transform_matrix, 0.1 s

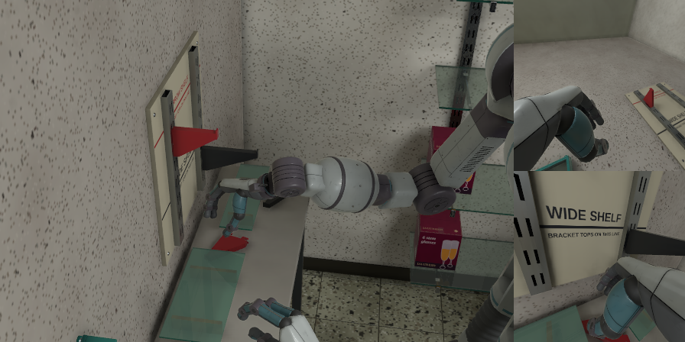R 742 -105 109, 41 26 -88, 71 -69 13, 61, tips 21 17 153, 30 99 154, 6 99 155. L 550 417 302, 85 -47 -25, -21 13 -97, 31, tips 22 -32 153, 30 -83 155, 6 -84 154. Base. Camera 383 1303 1256, 15 -81 -56, -98 -18 0
right matrix: 0.572 0.713 0.406 0.742 0.678 -0.689 0.256 -0.105 0.462 0.129 -0.877 0.109; gripper: 0.061; thumb: 0.021 0.017 0.153; index: 0.030 0.099 0.154; middle: 0.006 0.099 0.155
left matrix: -0.488 -0.211 0.847 0.550 -0.873 0.125 -0.471 0.417 -0.007 -0.969 -0.245 0.302; gripper: 0.031; thumb: 0.022 -0.032 0.153; index: 0.030 -0.083 0.155; middle: 0.006 -0.084 0.154
base: 0.000 0.000 0.000

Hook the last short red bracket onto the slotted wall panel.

right matrix: 0.566 0.759 0.321 0.740 0.762 -0.631 0.149 -0.106 0.315 0.160 -0.935 0.101; thumb: 0.021 0.016 0.153
left index: 0.030 -0.083 0.154
